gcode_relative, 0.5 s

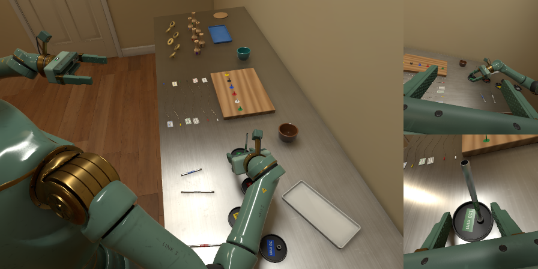R 480 -404 18, 62 52 -59, 65 -76 0, 67. L 401 25 284, 37 -93 -10, -93 -37 7, 110. Camera -55 -570 691, 60 34 -72, 44 -90 -6

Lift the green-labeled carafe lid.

T1 G91 G1 X-1.6 Y10.3 Z39.7 A-0.1 B0.1 C2.2 S57.5
T2 G91 G1 X11.2 Y-57.6 Z-41.8 A5.4 B1.4 C-0.4 S105.0
